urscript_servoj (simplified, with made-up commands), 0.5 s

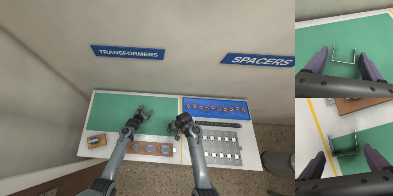R joints -10 -3 2 92 -31 -92 38, 318 -194 847, -17 3 -98, 16 99 0, 90. L joints -5 -10 -9 67 -11 -18 159, 476 3 819, 65 -41 -64, -53 -85 0, 73. Torso joints 626. Base. Head 0 69. Camera 216 0 1733, 36 0 -93, 0 -100 0
right: servoj([-0.1816, -0.0522, 0.0336, 1.6138, -0.5355, -1.6101, 0.6603])
right: rq_move(12)
left: servoj([-0.0838, -0.1778, -0.1590, 1.1676, -0.1905, -0.3117, 2.7830])
left: rq_move(58)
set_torso([0.626])
set_base([0.000, 0.000, 0.0000])
set_head([0.0008, 1.2008])

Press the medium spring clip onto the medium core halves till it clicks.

left: rq_move(146)
set_base([0.000, 0.000, 0.0003])
